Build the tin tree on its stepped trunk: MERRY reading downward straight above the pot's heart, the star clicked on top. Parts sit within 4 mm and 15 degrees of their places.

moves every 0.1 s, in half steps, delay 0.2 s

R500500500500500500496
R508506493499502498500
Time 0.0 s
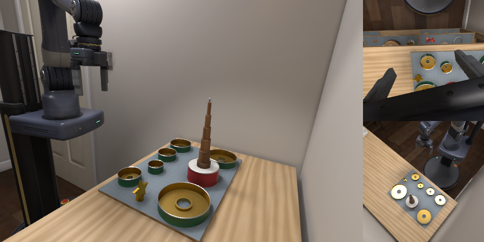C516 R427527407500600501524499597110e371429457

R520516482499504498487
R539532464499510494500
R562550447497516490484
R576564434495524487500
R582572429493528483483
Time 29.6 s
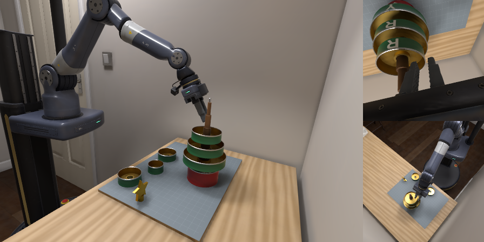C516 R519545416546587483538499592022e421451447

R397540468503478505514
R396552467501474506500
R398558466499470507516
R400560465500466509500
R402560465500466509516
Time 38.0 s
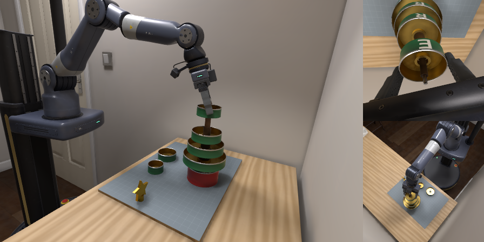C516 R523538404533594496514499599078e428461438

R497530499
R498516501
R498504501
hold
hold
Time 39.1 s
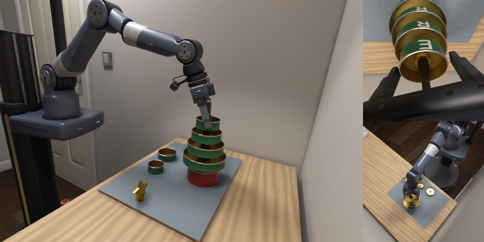C516 R523547404533594496515499599094e429463437

R496490500
R489476501
R485462502
R480450502
R473456506500502500500
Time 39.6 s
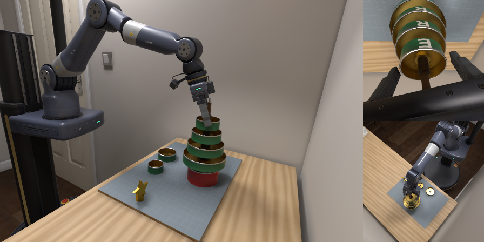C516 R522543404533594496515499599094e427460438

R465474511500504500500
R453508515500512500496
R437546522500526500500
R426570528501542502496
R424578529501550502500
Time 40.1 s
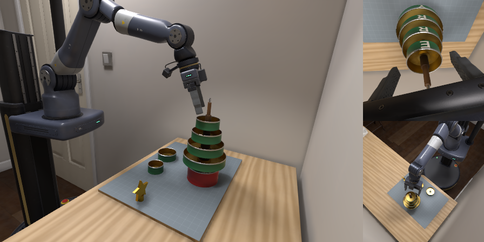C516 R513539407533594493522499598090e419451441

R427580525501554502497
R428582527501558502500
R432580527503558501497
R432582527503556501500
R430588526503554501497
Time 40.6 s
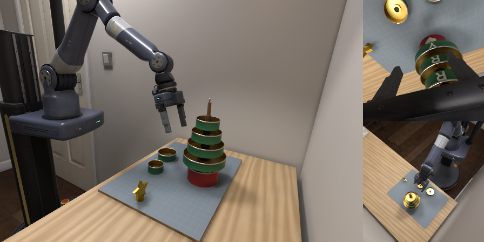C516 R493561414525595480565499576081e418449446

R432588527501550502500
R445574524501538502500
R460554518503524501500
R475528509502512499500
R490510503500504500500
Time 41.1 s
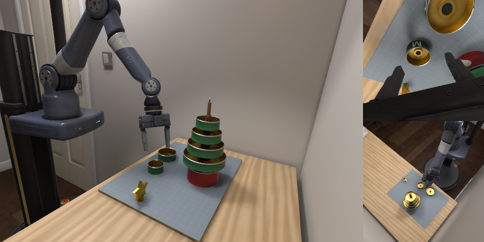C516 R476582421513595473591500542078e425455448

hold
hold
R497498499
R501500490
R508506477
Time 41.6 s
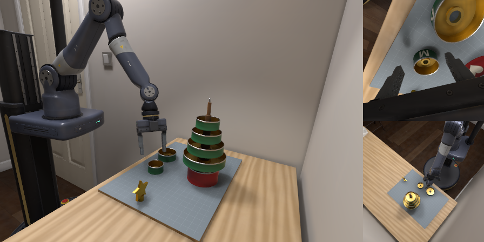C516 R474585422512595473592500539078e426455448

R513520465
R515536462
R513540465
R506536478
R503526489500500500460
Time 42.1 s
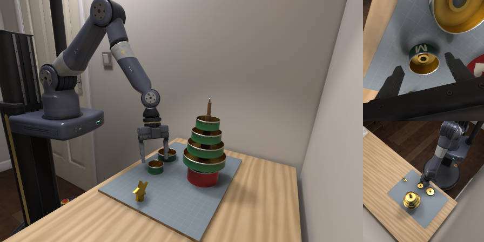C516 R478592414512595473592500539078e430462443

R503510496500500500460
R498500501500500500460
R498498501499500498460
R497498499499500498490
R497498499500500500490
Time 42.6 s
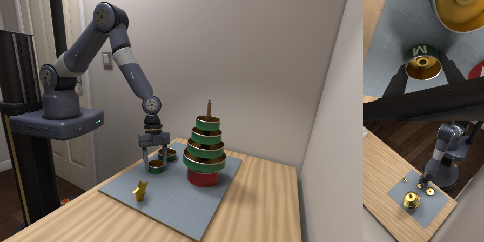C516 R478595412512595473592500539059e432464441

R497490499500500500490
R498472501500500500500
R502446499
R508422498500496500500
R516400496500488500500
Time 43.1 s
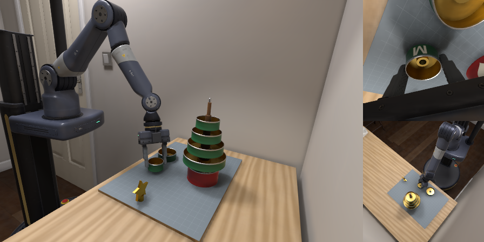C516 R478589412512595472592500539059e429461442

R525386495500480500500
R531380494500474500500
R535380492500468500500
R539380492500464500500
R542382493500462500500
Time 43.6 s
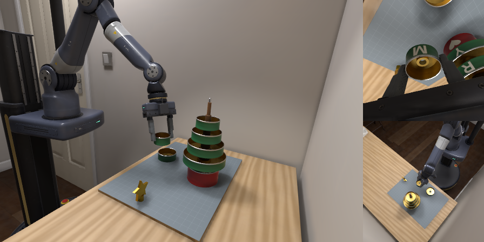C516 R487556411519595476580499560059e415447446

R547382490500460500500
R551386489500460500500
R559394487500462500500
R572400485500464500500
R582420483500468500500
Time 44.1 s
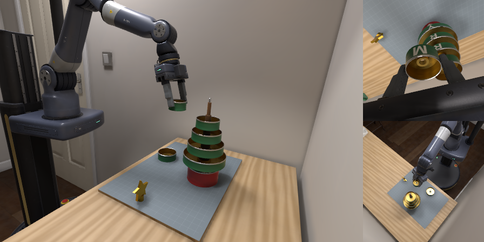C516 R500528408525595484556499583059e410444446

R588456480500474500500
R581486482499482498500
R558508485499490498500
R533512493499494498500
hold
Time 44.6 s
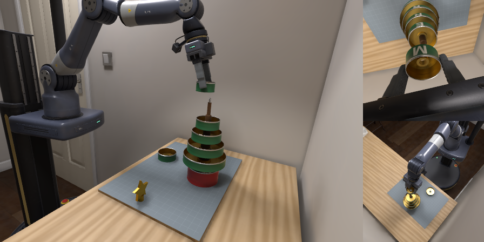C516 R522518404528595490537499593059e425457440

R500500500
hold
hold
R497516499
R500532500
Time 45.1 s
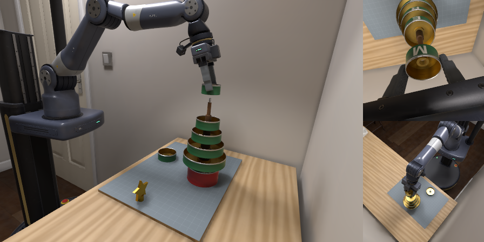C516 R523519404529595490536499593059e427459440

R500536500
R498532501
R496538500
R497548499
R497548499
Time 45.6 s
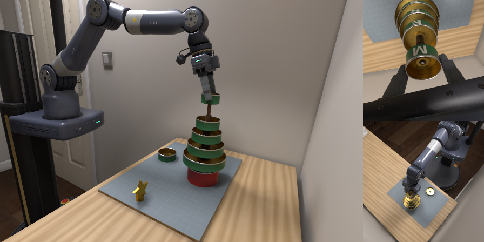C516 R523528404529595490536499593059e428460440

R497534499
R498516501
hold
hold
R497500499500500500515
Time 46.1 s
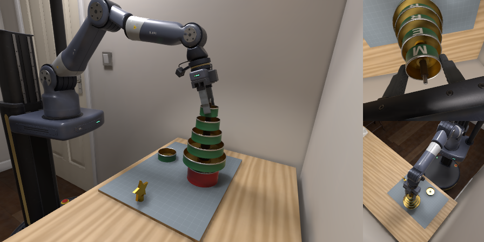C516 R523536404529595490536499593059e429461439

hold
hold
hold
R497488502
R492474502
R487460505
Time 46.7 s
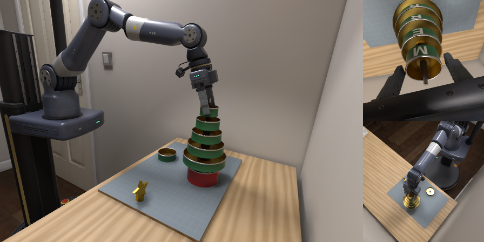C516 R523536404529595490536499593074e428461439

R482450505
R474454508
R463468507
R444498502
R424532495500502500500
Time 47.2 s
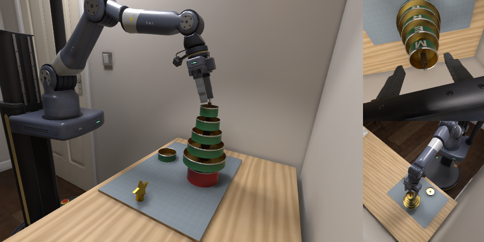C516 R519526405529595490536499593074e422454441

R413560485500504500500
R412576474501506502500
R417580462501506502500
R423582456500506500500
R423586454500508500503
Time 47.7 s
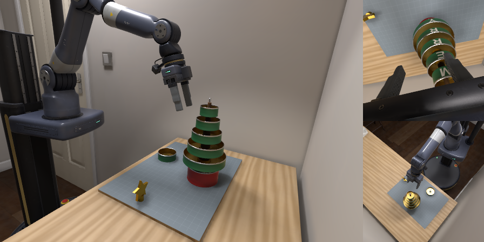C516 R496541400528595489540499592074e412446440

R427584452500508500500
R430584450500506500500
R429586448500506500500
R431586447500506500500
R437582449500506500500
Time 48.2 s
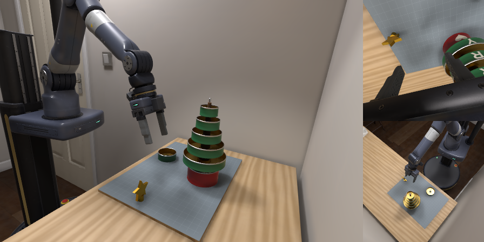C516 R478562388528595487545499589077e410450430

R449566458
R464546470498502501500
R480524484
R491508496
hold
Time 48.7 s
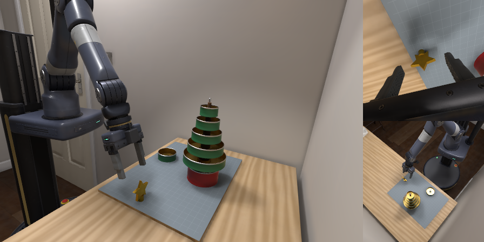C516 R465581376527595486548499588077e411456420

hold
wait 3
R501498502
hold
hold
hold
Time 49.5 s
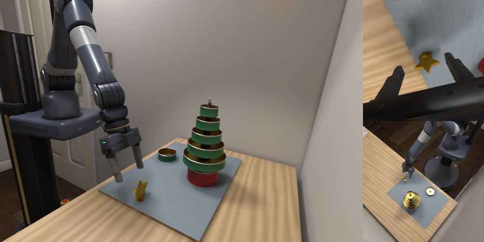C516 R465581376527595486549499587077e411456420

R512504493
R526512485
R535528480
R535540480
R526542485
R514534492499500498460
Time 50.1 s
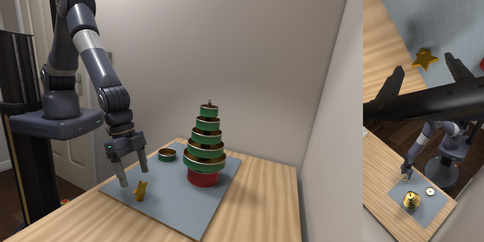C516 R471585373527595486549499587077e416463416

R505516497499500498460
R500504500500500500460
R500498500500500500460
R498498501500500500490
R498498501500500500490
